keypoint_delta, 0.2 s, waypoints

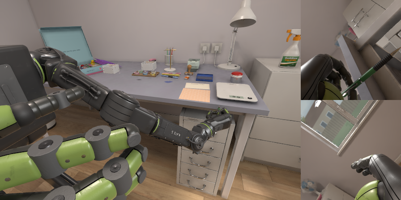R -57 65 110, 77 -6 64, 64 -2 -77, 96, tips 15 -12 123, 21 106 124, 4 106 125, -13 107 122, -28 104 102. L 290 347 550, 28 -21 94, -96 2 29, 0, tips 19 -36 106, 20 -55 107, 6 -45 62, -10 -43 56, -22 -42 51. Camera 1075, -2 45 89, 100 5 0

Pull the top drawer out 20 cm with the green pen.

R500500500 L479542527495471493504471490t500491496i501510493m500500500r500500499l500500500
